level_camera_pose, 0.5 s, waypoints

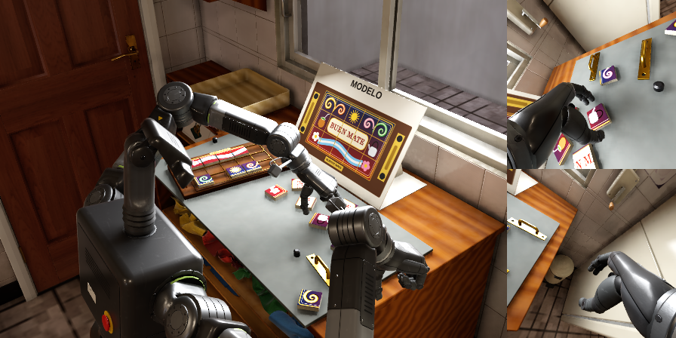R 220 776 751, 0 100 0, 93 0 38, 58, tips 15 10 125, 24 83 125, 7 83 126, -10 40 66, -22 39 60. L 116 887 1131, 0 100 0, -90 0 44, 63, tips 15 -8 125, 24 -86 125, 6 -86 125, -10 -40 66, -21 -39 60. Base. Camera 1811, -4 54 84, 100 7 0
R555694438500600500593500538058t500500500i500500500m500500500r500500500l500500500 L529722533500600500410500544063t500500500i500500500m500500500r500500500l500500500 B500500500

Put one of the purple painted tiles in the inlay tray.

R555694438500600500593500538059m500501500 L530726533500600500410500545051t500498500i500504500m500505500r500500499 B500499500
